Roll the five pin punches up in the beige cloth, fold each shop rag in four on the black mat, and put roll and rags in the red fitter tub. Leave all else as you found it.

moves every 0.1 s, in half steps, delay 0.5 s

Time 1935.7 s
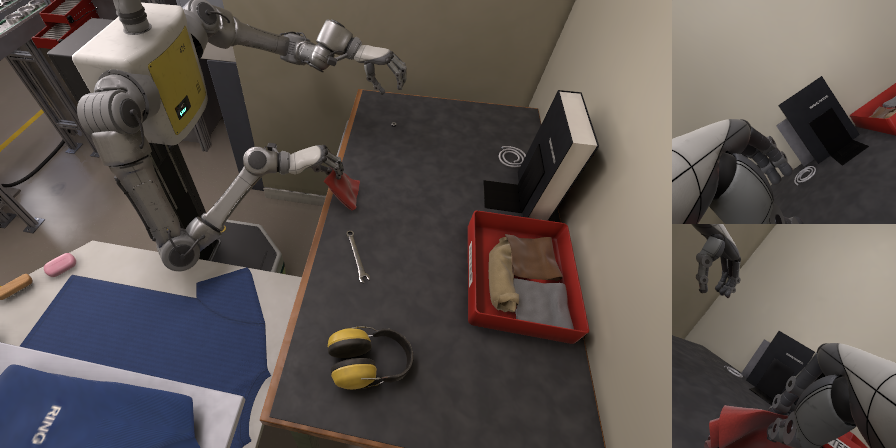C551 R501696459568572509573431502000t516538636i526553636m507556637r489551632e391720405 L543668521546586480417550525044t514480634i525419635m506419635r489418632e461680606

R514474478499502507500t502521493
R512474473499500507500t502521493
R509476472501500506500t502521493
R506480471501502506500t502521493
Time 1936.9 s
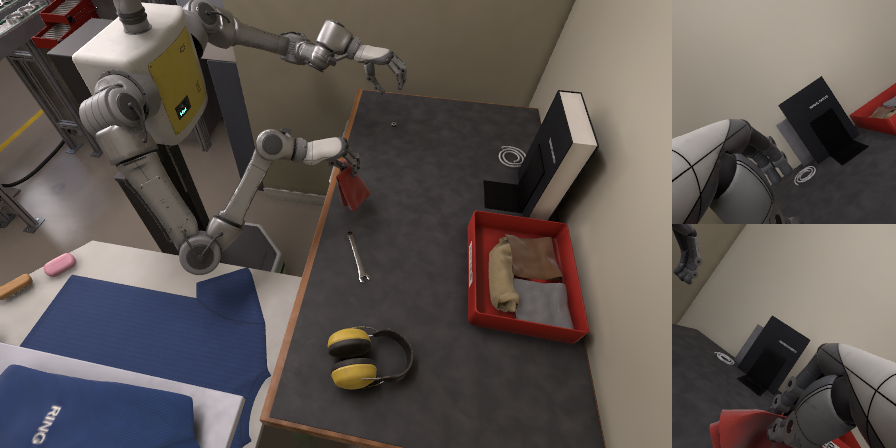C551 R510681445556583506583444500000t516538636i526553636m506556638r489551632e409706393 L543668521546586480417550525044t514480634i525419635m506419635r489418632e461680606

R498486466500504504500t502521493e501480473
R498488466t502521493
R498488466500502504500t502521493
R497488464500502504500t502521493
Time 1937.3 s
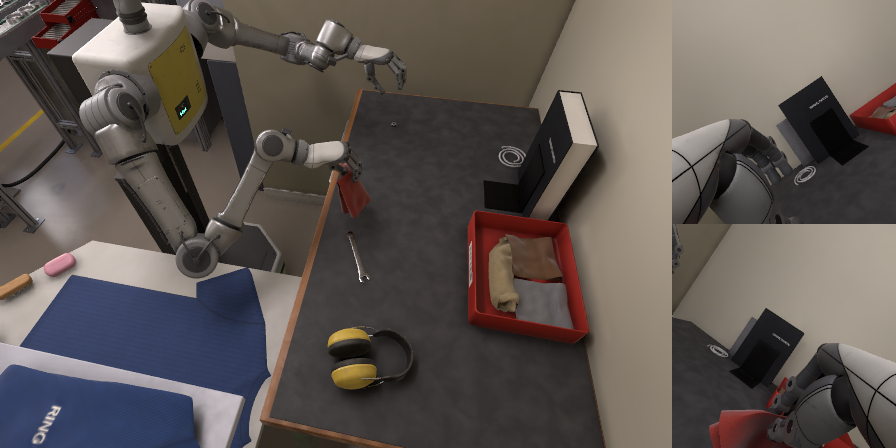C551 R510679437553584505585447498000t516538636i526553636m506556638r489551632e409702388 L543668521546586480417550525044t514480634i525419635m506419635r489418632e461680606

R495488465500504504500t502521493
R495488465t502521493
R496488467499502503500t502521493
R495490465500502504500t502521493
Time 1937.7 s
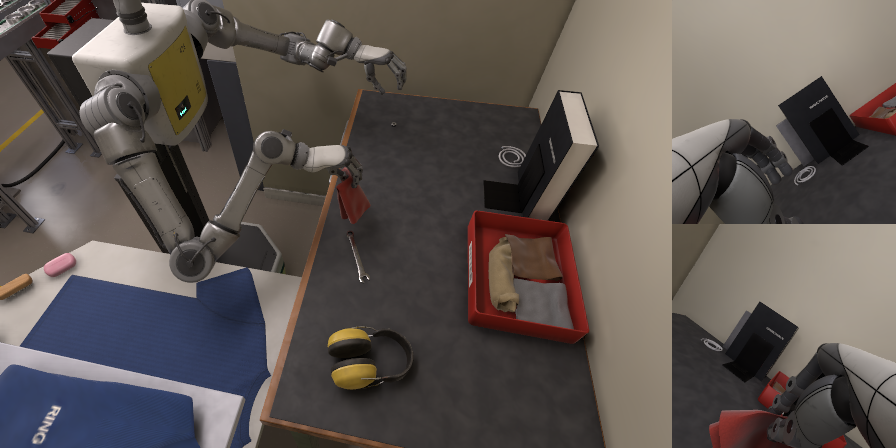C551 R510676429550586504587450497000t516538636i526553636m506556638r489551632e409698382 L543668521546586480417550525044t514480634i525419635m506419635r489418632e461680606

R495490465500504504500t502521493
R495492465500504504500t502521493
R495492465t502521493
R493492466501502502500t502521493
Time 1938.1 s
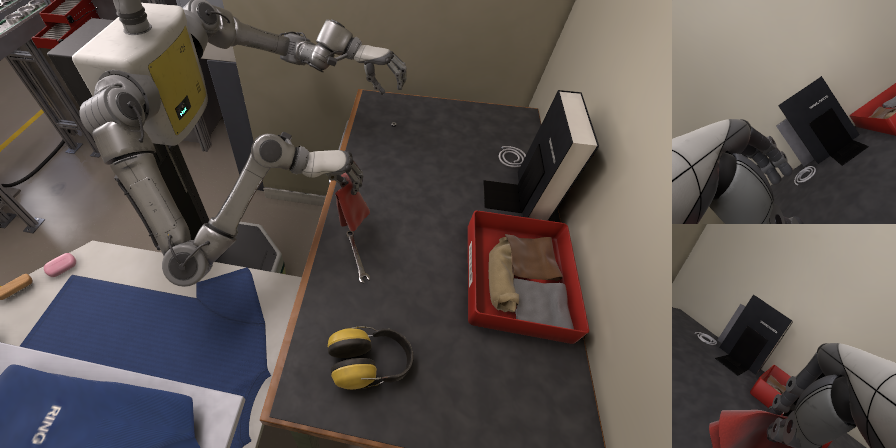C551 R510674422548588503588452495000t516538636i526553636m506556638r489551632e407695378 L543668521546586480417550525044t514480634i525419635m506419635r489418632e461680606

R490492465501504502500t502521493
R491492467499504503500t502521493
R493492466499502503500t502521493
R492494464500502504500t502521493
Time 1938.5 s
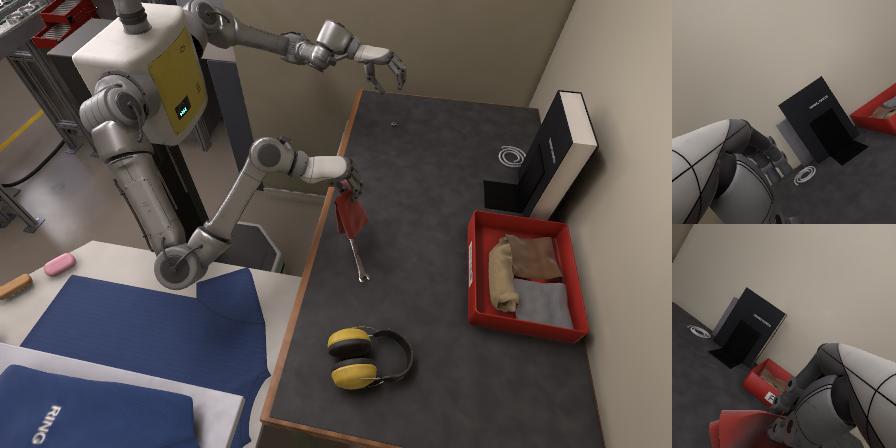C551 R509673413545589502589455493000t516538636i526553636m506556638r489551632e405692374 L543668521546586480417550525044t514480634i525419635m506419635r489418632e461680606

R490496465t502521493
R489496466501504502500t502521493
R490496467501504502500t502521493
R491494467499504503500t502521493
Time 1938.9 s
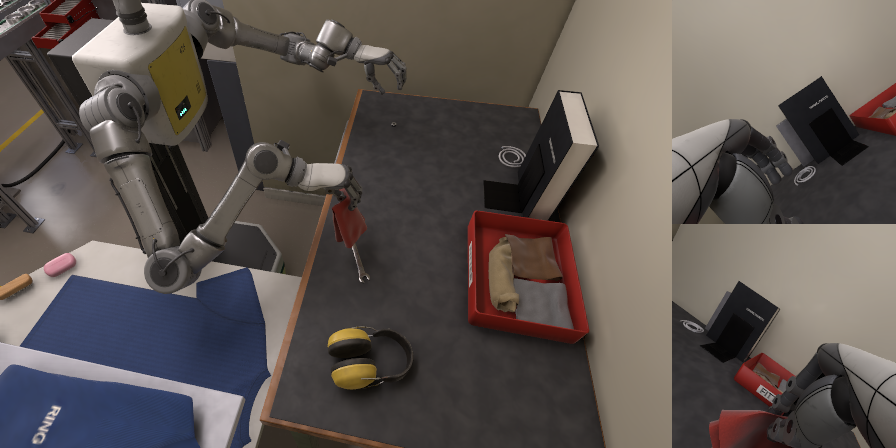C551 R508672407544590501590456491000t516538636i526553636m506556638r489551632e402689370 L542668521546586480417550525044t514480634i525419635m506419635r489418632e461680606

R491494467t502521493
R490494465501502502500t502521493
R490496465502502504500t502521493
R490496465499504503500t502521493
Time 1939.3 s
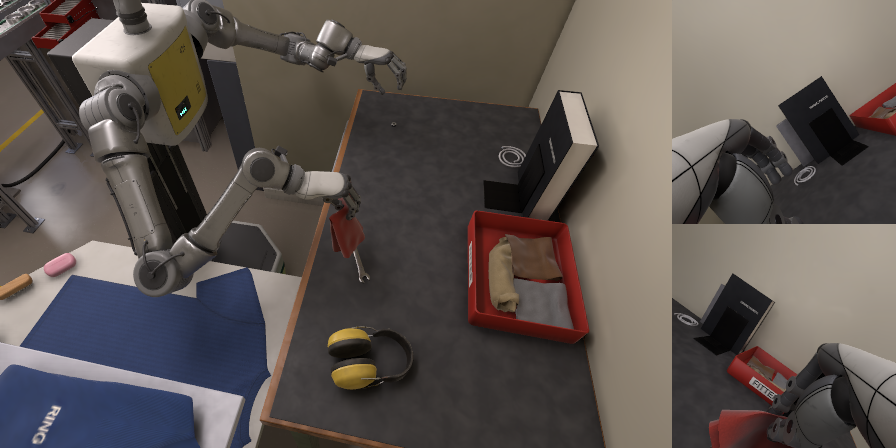C551 R506671399542591501590459489000t516538636i526553636m506556638r489551632e398687367 L543668521546586480417550525044t514480634i525419635m506419635r489418632e461680606

R490496467499504503500t502521493
R490494467t502521493
R491496467499502503500t502521493
R492496468499502503500t502521493
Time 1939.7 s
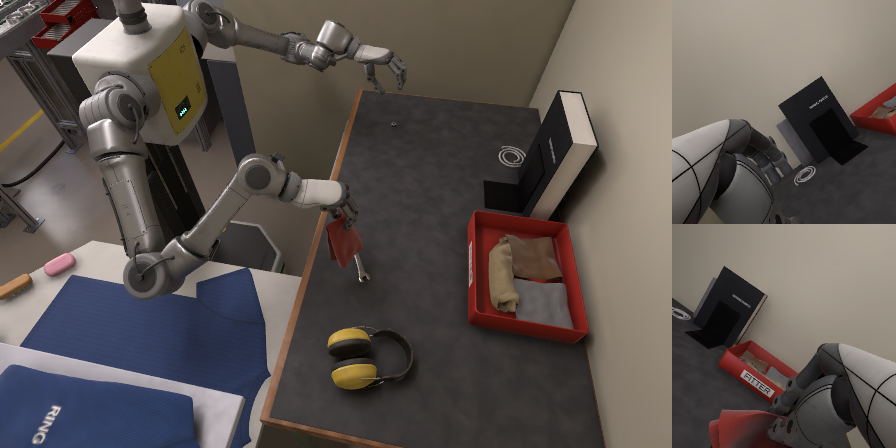C551 R505671391540592501591460488000t516538636i526553636m506556638r489551632e394685364 L543668521546586480417550525044t514480634i525419635m506419635r489418632e461680606

R493494475501502502500t502521493
R493496479501502502500t502521493
R493496484t502521493
R494496487498502501500t502521493
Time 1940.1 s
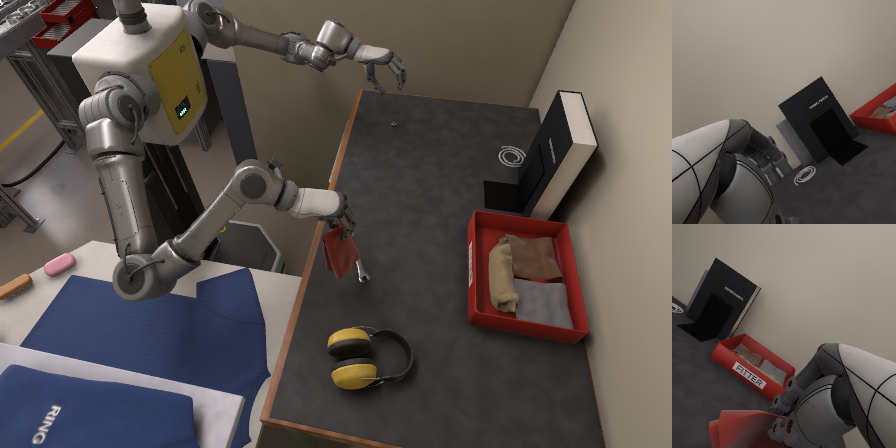C551 R503670383538592500591462486000t516538636i526553636m506556638r489551632e391682361 L543668521546586480417550525044t514480634i525419635m506419635r489418632e461680606

R497498493t502521493
R497498497t502521493
Rt502521493
Rt502521493
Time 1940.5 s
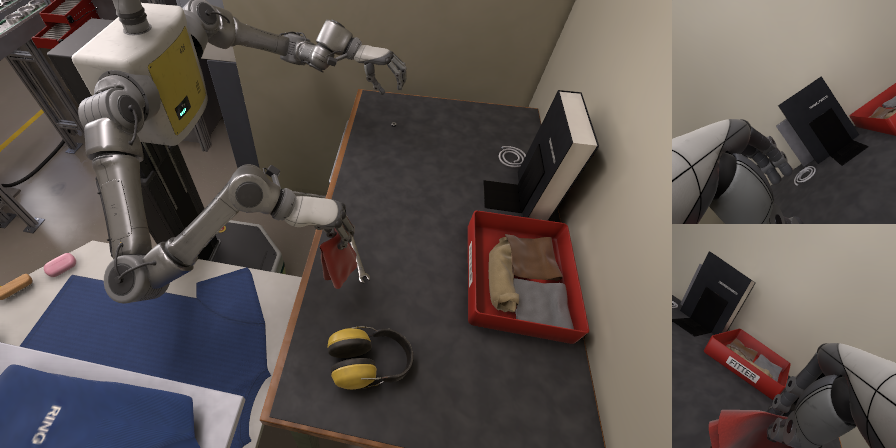C551 R502670378537593500592464485000t516538636i526553636m506556638r489551632e389680359 L543668521546586480417550525044t514480634i525419635m506419635r489418632e461680606

Rt502521493
Rt502521493
Rt502521493
R497498503t502521493
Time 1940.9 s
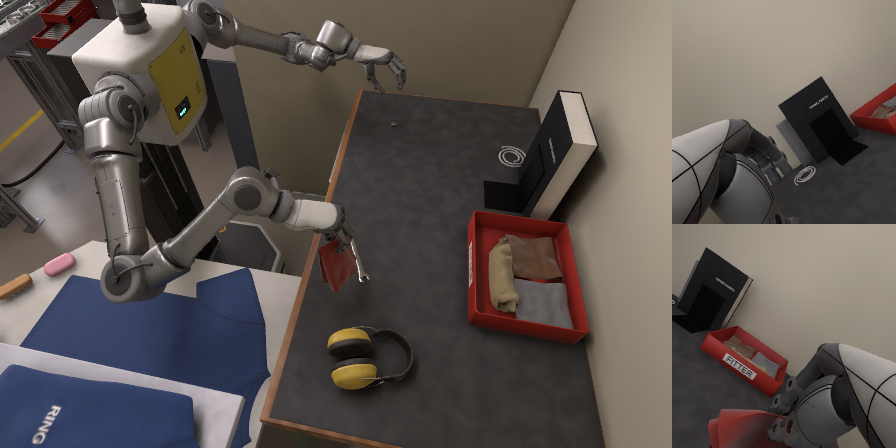C551 R501670376536593499592464484000t516538636i526553636m506556638r489551632e388680359 L543668521546586480417550525044t514480634i525419635m506419635r489418632e461680606

R498496505t502521493
Rt502521493
Rt502521493
Rt502521493
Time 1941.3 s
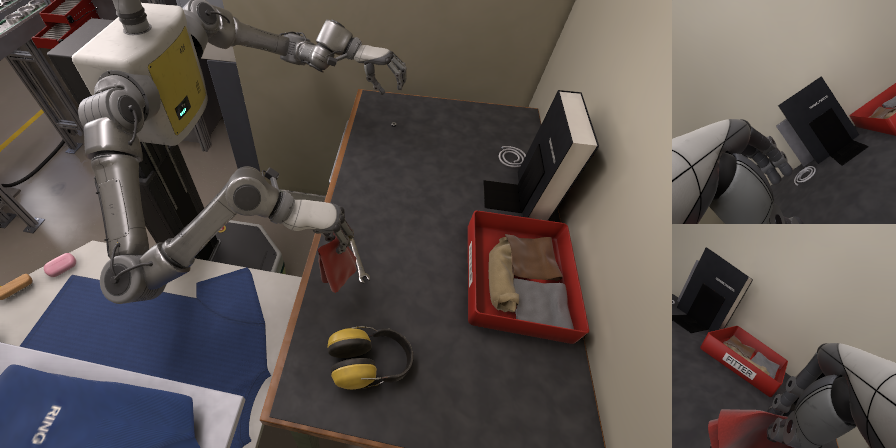C551 R501670376536593499592464484000t516538636i526553636m506556638r489551632e388680359 L542668521546586480417550525044t514480634i525419635m506419635r489418632e461680606

Rt502521493
Rt502521493
Rt502521493 B502500501
Rt502521493 B509500503
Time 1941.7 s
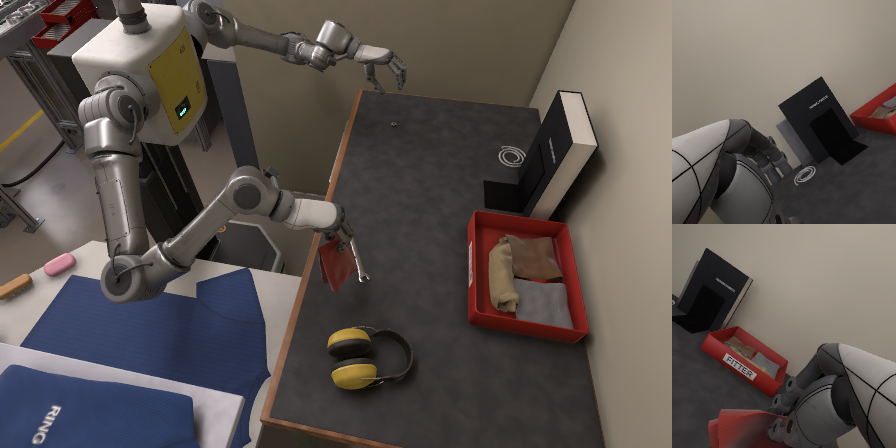C551 R501669376536593499592464484000t516538636i526553636m506556638r489551632e389680359 L543668521546586480417550525044t514480634i525419635m506419635r489418632e461680606

Rt502521493 B519499505
R504502500501500502500t502521493 B529499508
Rt502521493 B537499510
Rt502521493 B544499512
Rt502521493 B548498513
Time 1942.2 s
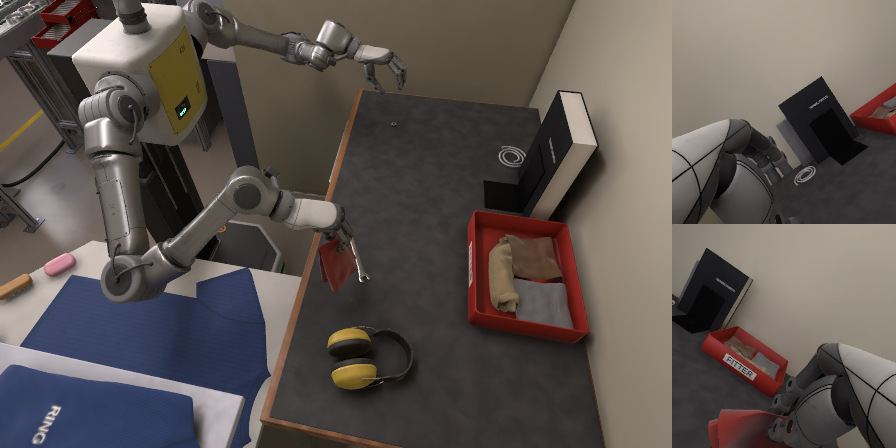C551 R502669377537593499592464484000t516538636i526553636m506556638r489551632e391680359 L543668521546586480417550525044t514480634i525419635m506419635r489418632e462680606

Rt502521493 B551498514
Rt502521493 B551499515
Rt502521493 B549499514
Rt502521493 B545499512
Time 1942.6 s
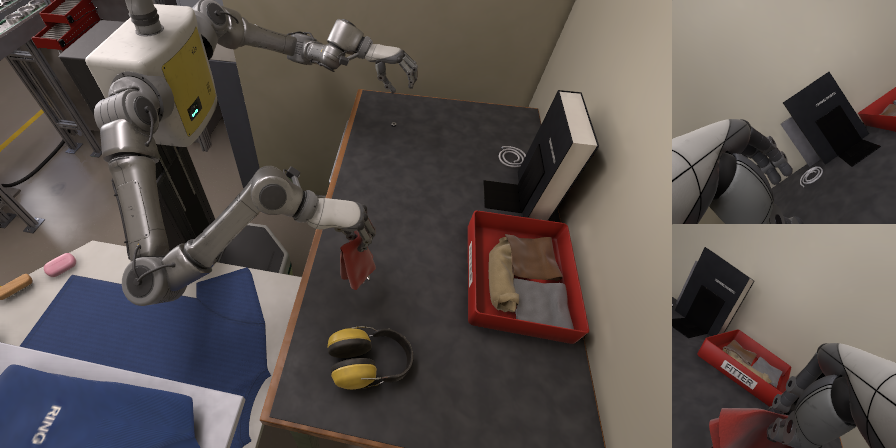C551 R519670377536593500592464487000t516538636i526553636m506556638r489551632e410680356 L556668522547586481416550523044t514480634i525419635m506419635r489418632e474680605

Rt502521493 B540499511
Rt502521493 B532499509
Rt502521493 B522499507
Rt502521493 B513500504
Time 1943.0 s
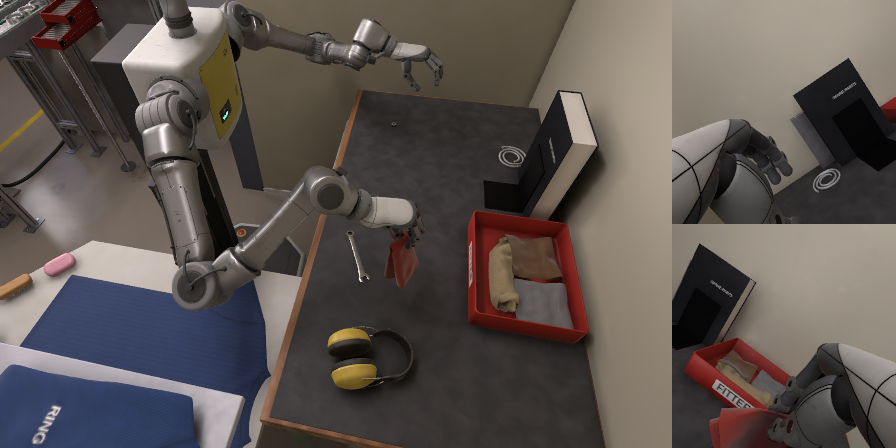C551 R546670379536593502593464491000t516538636i526553636m506556638r489551632e437680354 L576668526547586483416550519044t514480634i525419635m506419635r489418632e491680606

Rt502521493
Rt502521493
Rt502521493 L496498502
Rt502521493
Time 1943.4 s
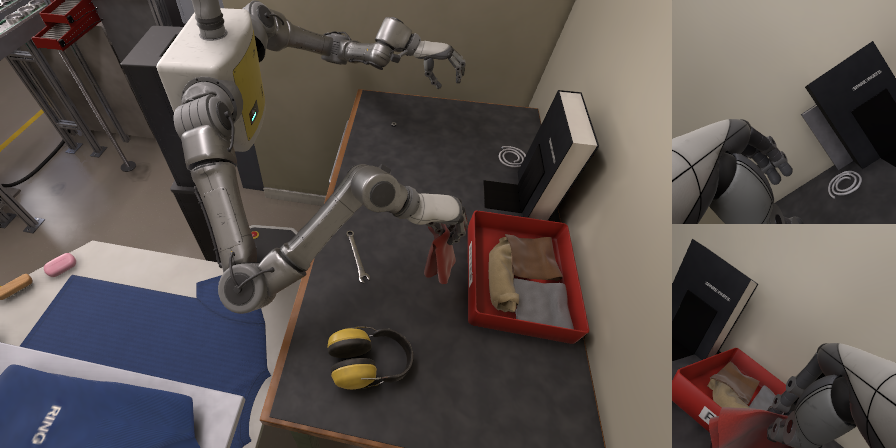C551 R565670381535593503593465493000t516538636i526553636m506556638r489551632e455680353 L592668529548586484415550516044t514480634i525419635m506419635r489418632e502680606

Rt502521493
Rt502521493
Rt502521493
Rt502521493
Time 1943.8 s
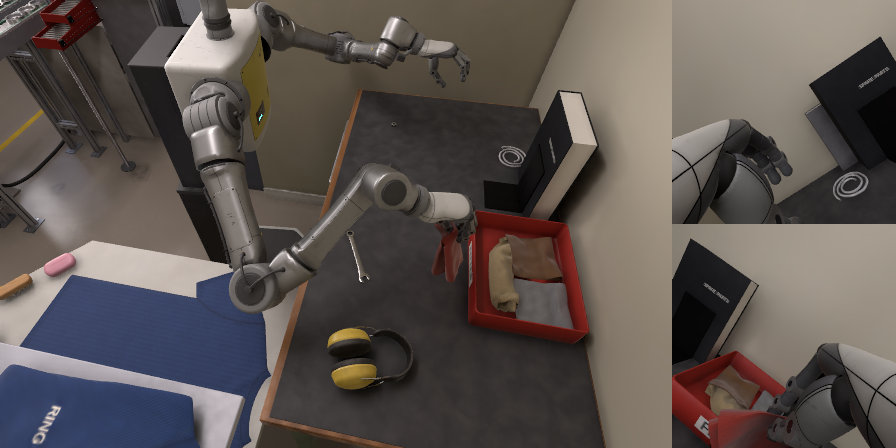C551 R567669382536593503593464494000t516538636i526553636m506556638r489551632e457680353 L592668530548586485415550516044t514480634i525419635m506419635r489418632e503680606

Rt502521493
Rt502521493
Rt502521493
Rt502521493
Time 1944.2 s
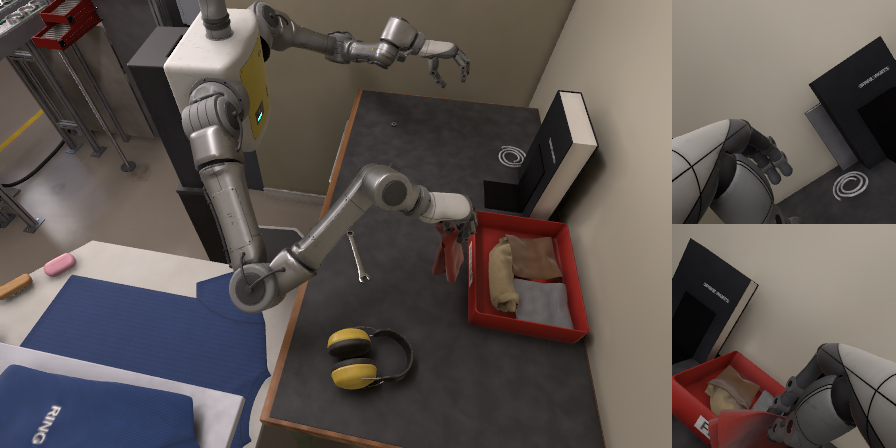C551 R567670382536593503593464494000t516538636i526553636m506556638r489551632e457680353 L593668530548586485415550516044t514480634i525419635m506419635r489418632e503680606

Rt502521493
Rt502521493
Rt502521493
Rt502521493
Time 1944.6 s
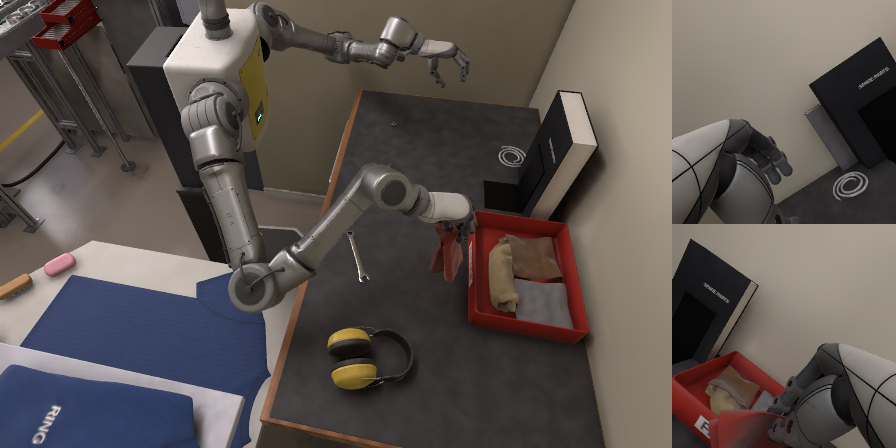C551 R567670382536593503593464494000t516538636i526553636m506556638r489551632e457680353 L593668530548586485415550516044t514480634i525419635m506419635r489418632e503680606

Rt502521493
Rt502521493
Rt502521493
Rt502521493
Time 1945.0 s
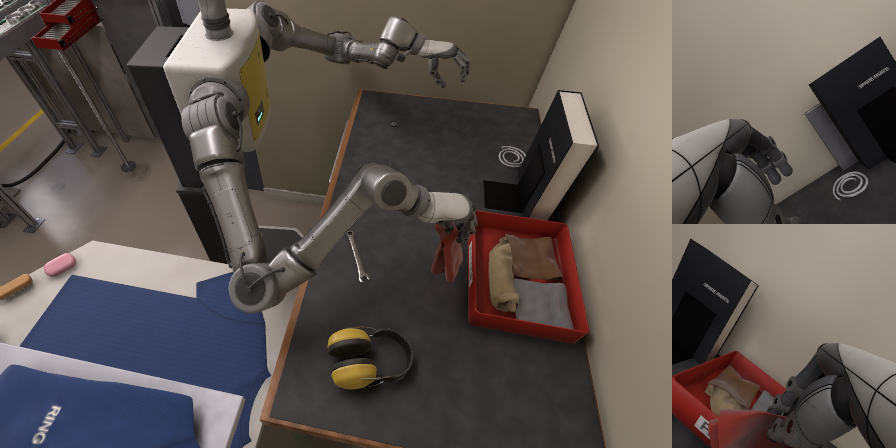C551 R567669382536593503593464494000t516538636i526553636m506556638r489551632e457680353 L593668530548586485415550516044t514480634i525419635m506419635r489418632e503680606

Rt502521493
Rt502519494
R497500499t502518494i497491496
R498504496t502518495m500492496
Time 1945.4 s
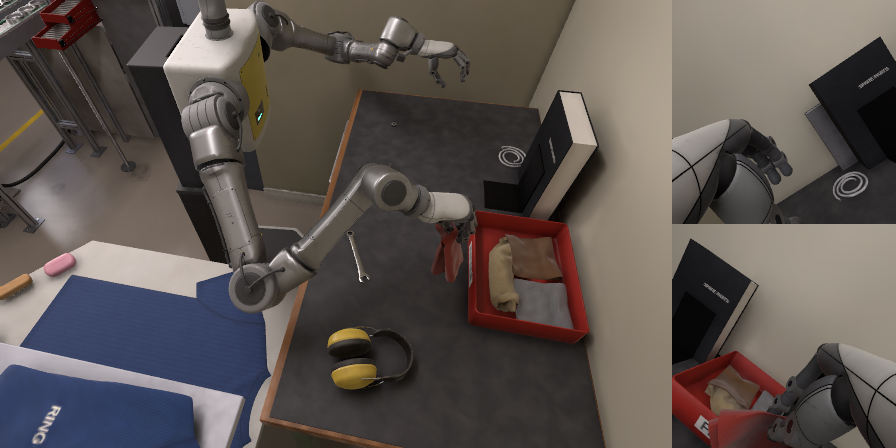C551 R567670382536593503593464494000t516538636i526553636m506556638r489551632e457680353 L593668530548586485415550516044t514480634i525419635m506419635r489418632e503680606

R498508495t502517495i497491497
R498512490500502500500t502517495
R497514488t502517495
R499516487500502500500t502516495
R498516486t502516495
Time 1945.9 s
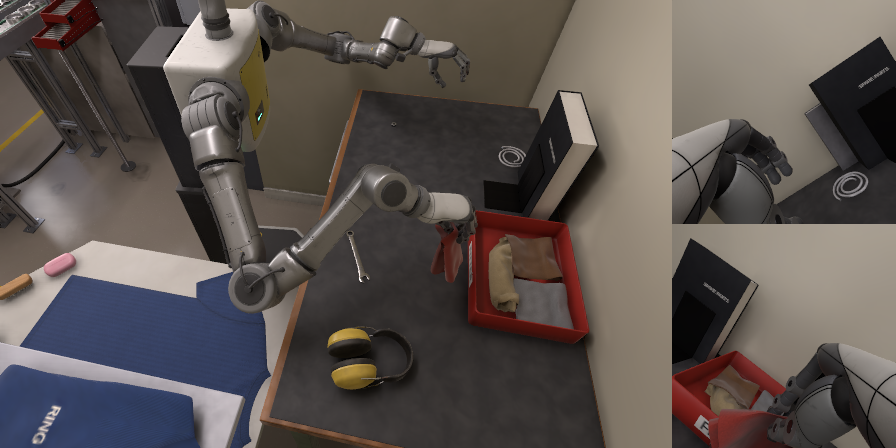C551 R567670381536593503593464494000t516538636i526554636m507556638r489551632e456680353 L593668530548586485415550516044t514480634i525419635m506419635r489418632e503680606

R498516486t502516495
R499516487500502500500t502516495i498491497
R499518487t502516495
R499518487499502503500t502516495
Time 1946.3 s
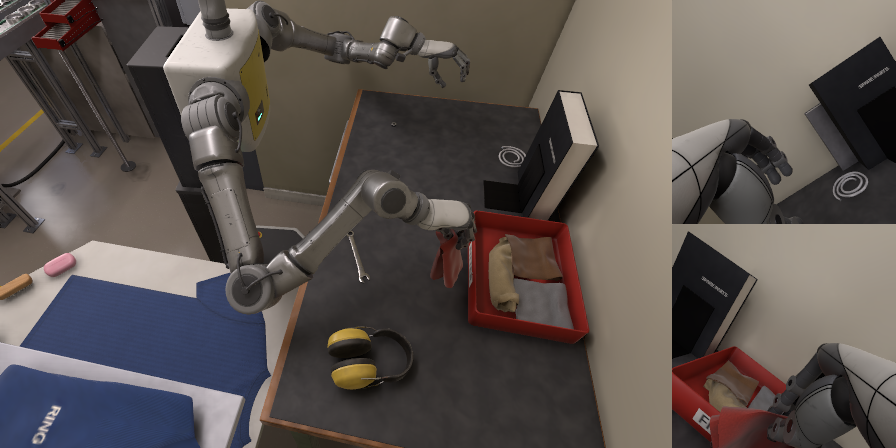C551 R567674379536593503593465493000t516538636i525554636m507555638r489551632e454682353 L593668530548586485415550516044t514480634i525419635m506419635r489418632e503680606

R499518489t502517495
R500518491500502500500t502517495
R500520491t502517495
R503520492t502517495
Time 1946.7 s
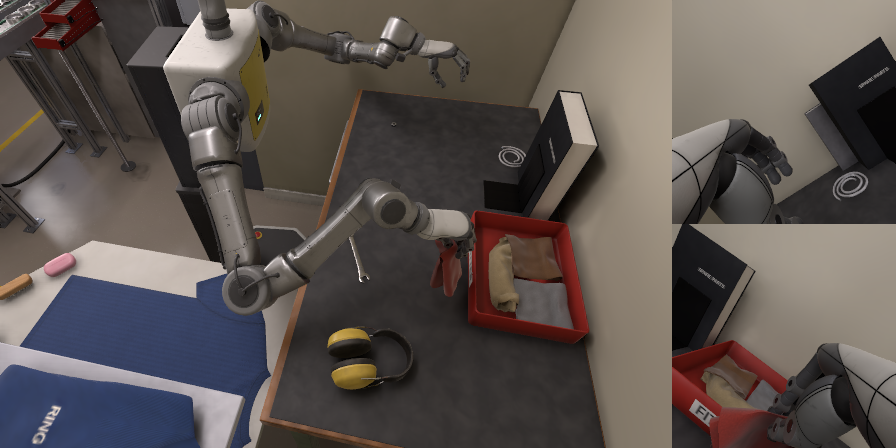C551 R567678376535594502593465492000t516538636i526553635m507555638r489551632e452683353 L593668530548586485415550516044t514480634i525419635m506419635r489418632e503680606

R504520494501500502500t502517495
R507520497t502517495
R511518499499500503500t502517495
R513514500t502517495
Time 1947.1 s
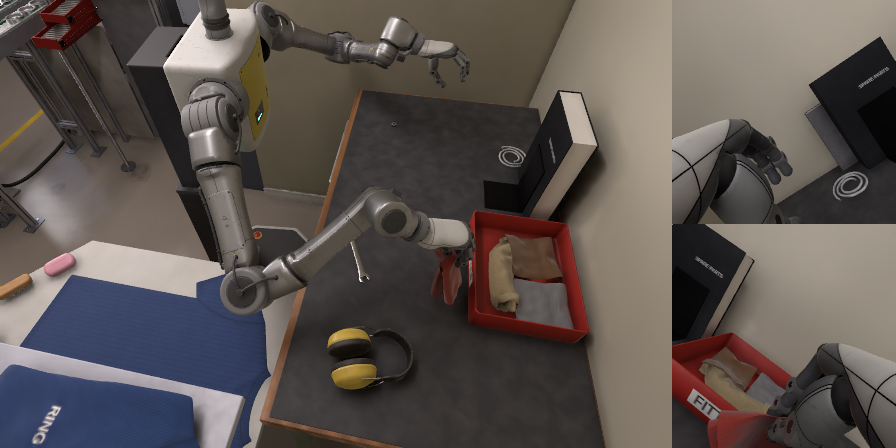C551 R568683373534594502594466491000t516538636i526552635m507555638r489551632e451685354 L593668530548586485415550516044t514480634i525419635m506419635r489418632e503680606

R516512497t502517495
R518508496500500500500t502517495
R519508498501500502500t502517495
R520506500t502517495
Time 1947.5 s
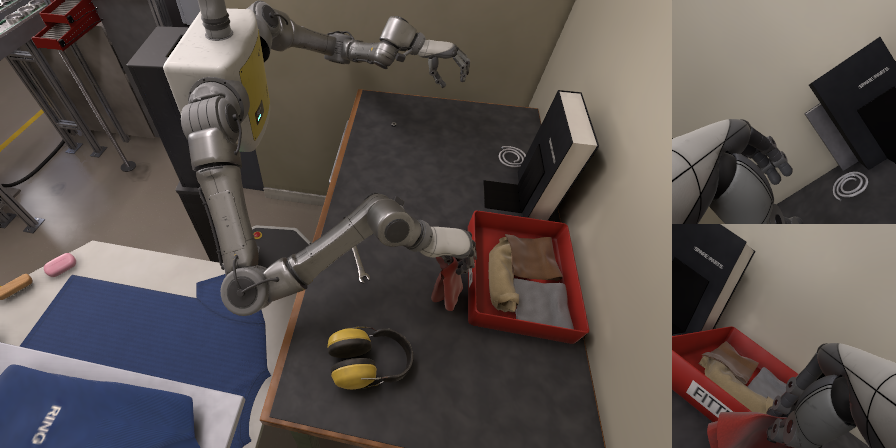C551 R570687372533594502594467491000t516538636i526552635m507555638r489551632e451686355 L593668530548586485415550516044t514480634i525419635m506419635r489418632e503680606

R521504497499500503500t502517495
R521504497t502517495
R521504497t502517495
R521504497500500500500t502517495
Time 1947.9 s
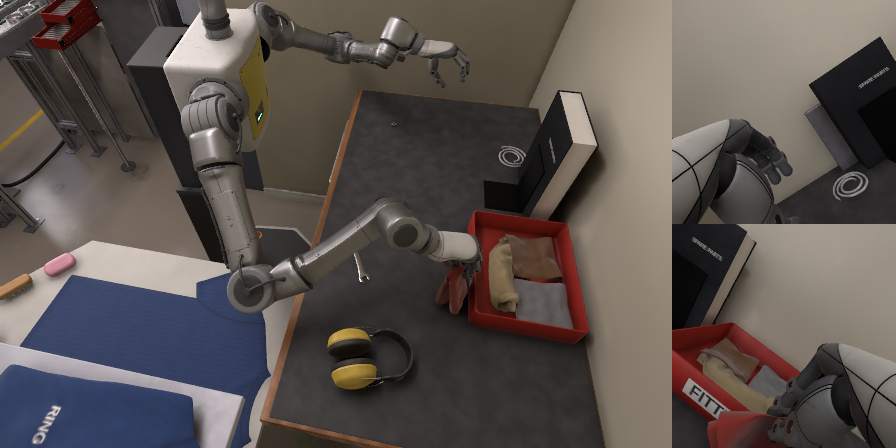C551 R574690371532595503594469491000t516538636i526552635m507555638r489551632e455686356 L593668530548586485415550516044t514480634i525419635m506419635r489418632e503680606

R521504497501500502500t502517495
R521504497t502517495
R521504497t502517495
R521504497t502517495
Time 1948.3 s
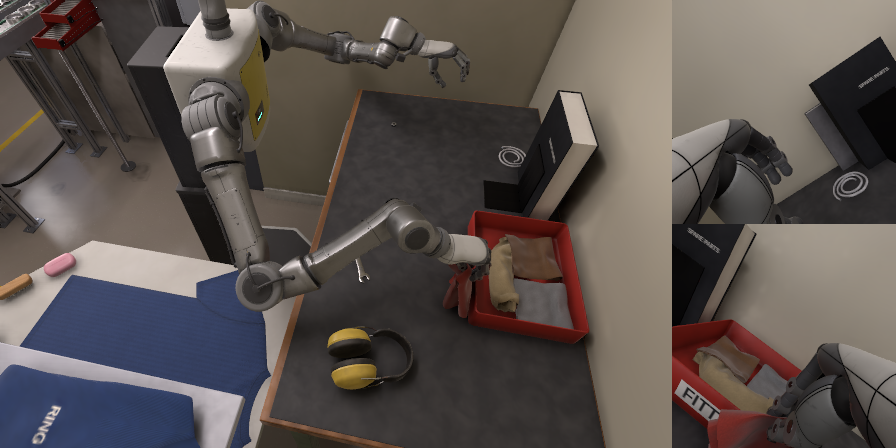C551 R579692370530595502595470491000t516538636i526552635m507555638r489551632e459686357 L593668530548586485415550516044t514480634i525419635m506419635r489418632e503680606

R521504497t502517495
R521504497498500501500t502517495
R521502497t502517495
R521504497500500500500t502517495
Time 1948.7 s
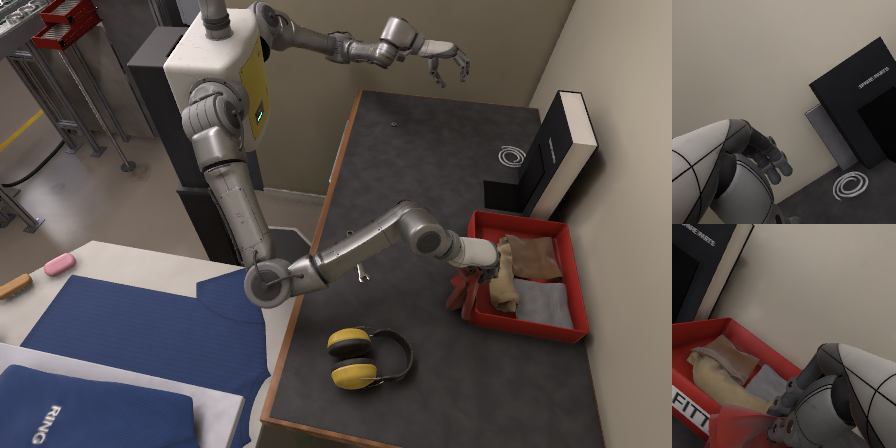C551 R584693369529596503595471491000t516538636i526552635m507555638r489551632e463685359 L593668530548586485415550516044t514480634i525419635m506419635r489418632e503680606

R521504497t502517495
R521504497500500500500t502517495
R521504497t502517495
R521504497t502517495
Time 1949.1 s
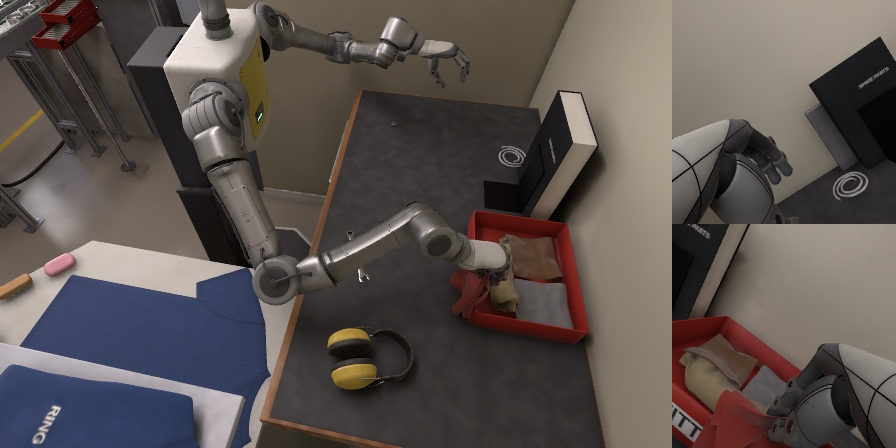C551 R589695368528596502596472491000t516537636i526552635m507555638r489551632e468684360 L593668530548586485415550516044t514480634i525419635m506419635r489418632e503680606

R521504497t502517495
R521504497t502517495
R519504498498502496500t502517495
R519506498t502517495
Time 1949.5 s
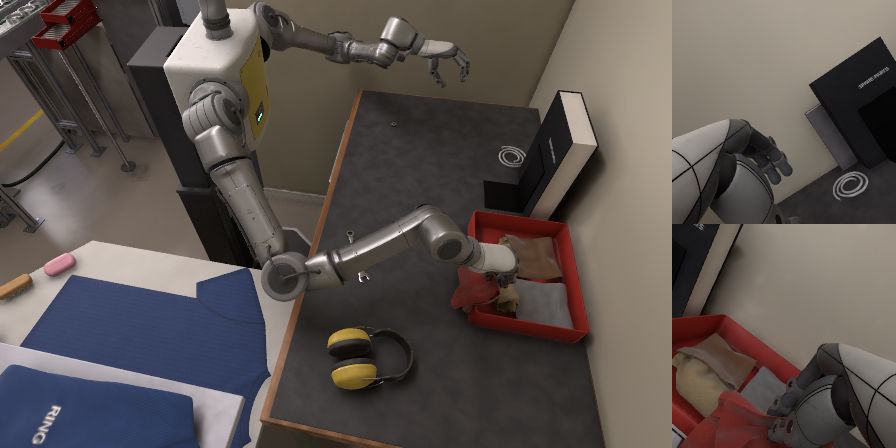C551 R594696367528596503596472491000t516537636i526552635m507555638r489551632e472683362 L593668530548586485415550516044t514480634i525419635m506419635r489418632e503680606

R520506495500500496500t502517495
R521504497t502517495
R519506498498500496500t502517495
R518506496498500496500t502517495
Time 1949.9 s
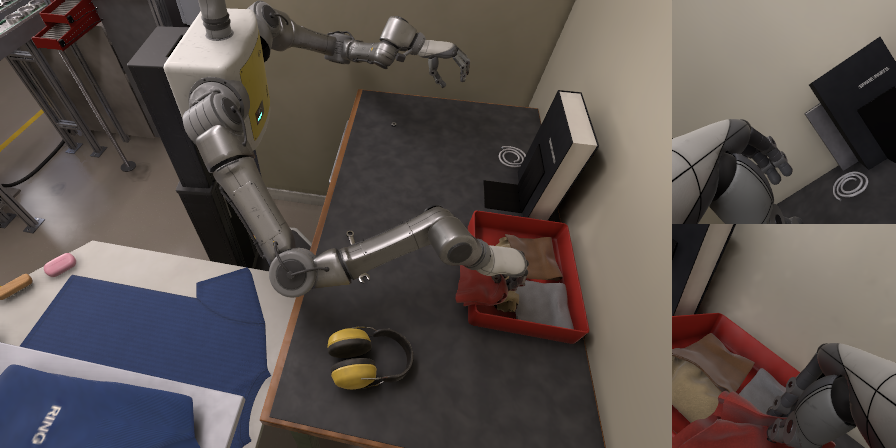C551 R599698366529596502595472491000t516538636i526552635m507555638r489551632e476683364 L593668530548586485415550516044t514480634i525419635m506419635r489418632e503680606

R519504498500500496500t502517495
R519504498500500496500t502517495
R521506497t502517495
R520506495498502496500t502517495
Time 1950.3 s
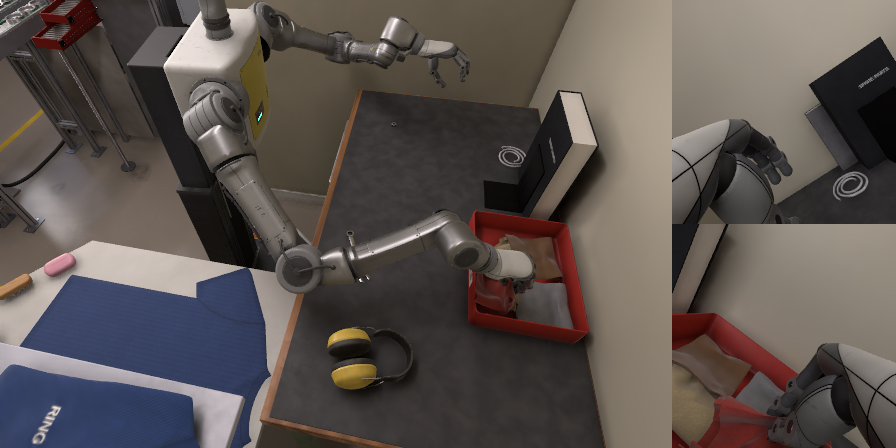C551 R604700366531595502595469491000t516538636i526552635m507555638r489551632e479682367 L593668530548586485415550516044t514480634i525419635m506419635r489418632e503680606

R519506498t502517495
R515506500500500496500t502517495
R511502499500500496500t502517495
R508500498t502517495
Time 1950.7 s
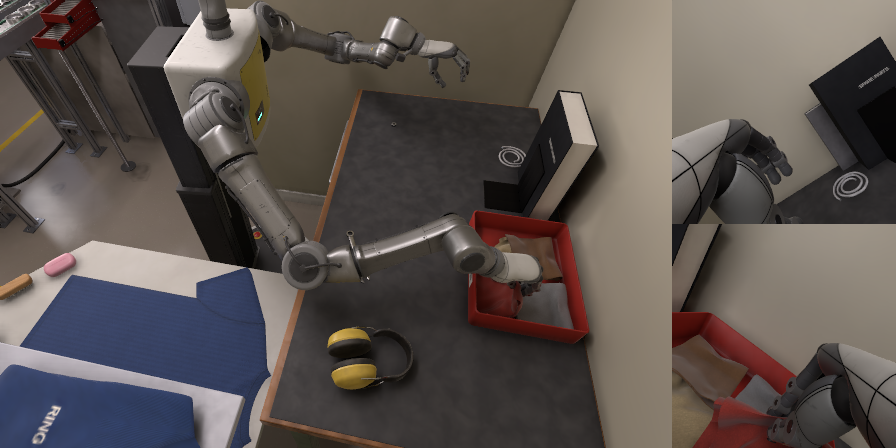C551 R610702364533594502594467491000t516538636i526552635m507555638r489551632e483682369 L593668530548586485415550516044t514480634i525419635m506419635r489418632e503680606

R504500500499500498500t502517495
Rt502517495
Rt502517495
Rt502517495
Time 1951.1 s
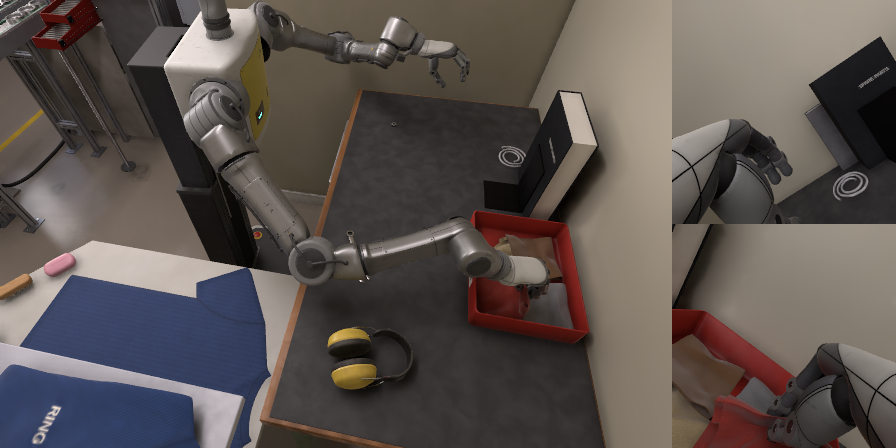C551 R613703364535594502593465491000t516538636i526552635m507555638r489551632e485682371 L593668530548586485415550516044t514480634i525419635m506419635r489418632e503680606

R498498501t502517495
Rt502517495
Rt502517495
Rt502517495
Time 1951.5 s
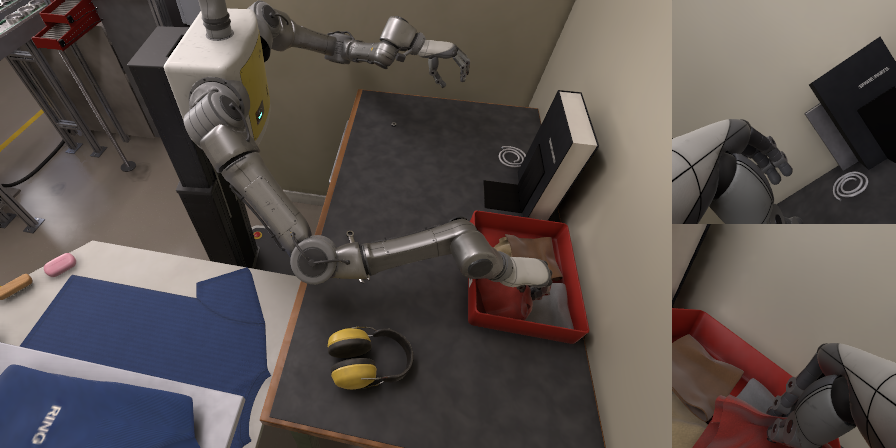C551 R614704364536593502593464491000t516538636i526552635m507555638r489551632e486682372 L593668530548586485415550516044t514480634i525419635m506419635r489418632e503680606

R500498500t502517495
R506500499t502517495
R511502499499500498500t502517495
R512502501t502517495
R513504500501500497500t502517495
R513504500500498496500t502517495
R513504499t502517495
R513502499t502517495
